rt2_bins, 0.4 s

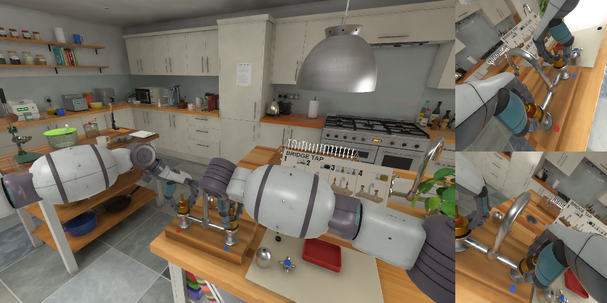R 683 245 143, 0 0 -100, 100 -5 0, 32, tips 21 30 153, 31 82 154, 6 83 154. L 685 444 141, 0 0 -100, -78 63 0, 32, tips 21 -32 153, 30 -86 154, 6 -83 154. Base. Head 23 22. Camera 167 37 618, 85 36 -38, 39 -92 0

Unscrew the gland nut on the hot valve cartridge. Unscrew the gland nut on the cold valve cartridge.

0 128 129 128 127 128 173 219 128 128 128 128 128 128 128 128 128 128 126 128 128 128 174 218 129 125 126 128 130 127 128 129 128 128 128 128 128 128
